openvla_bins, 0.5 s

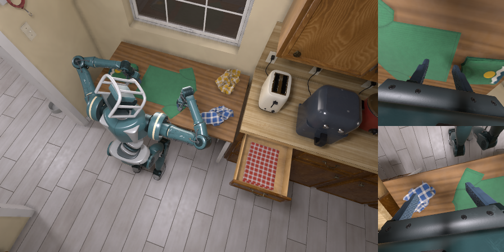R -13 -110 1377, -2 42 91, -95 -29 11, 110. L -401 -347 1550, 10 24 97, -92 -36 18, 55. Base. Camera 2278, 2 -42 -91

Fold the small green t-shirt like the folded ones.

128 128 128 128 128 128 255 100 157 177 107 108 118 114 128 128 128
